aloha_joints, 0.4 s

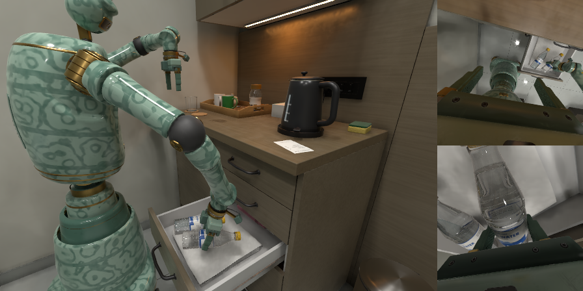R joints 64 50 -117 69 -88 52 -157, 337 -384 84, -29 16 -94, -45 -89 -1, 62. L joints 130 17 -94 103 -96 107 -129, 412 19 614, 0 0 -100, 0 -100 0, 110. Torso joints 265. Camera 63 -912 664, 51 79 -33, 84 -54 -1
[2.265, 0.295, -1.649, 1.792, -1.676, 1.864, -2.260, 1.00, 1.120, 0.874, -2.034, 1.197, -1.537, 0.906, -2.740, 0.56, 0.265]

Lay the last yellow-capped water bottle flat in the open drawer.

[2.265, 0.296, -1.649, 1.793, -1.676, 1.863, -2.260, 1.00, 1.089, 0.835, -2.013, 1.119, -1.505, 0.913, -2.789, 0.51, 0.265]
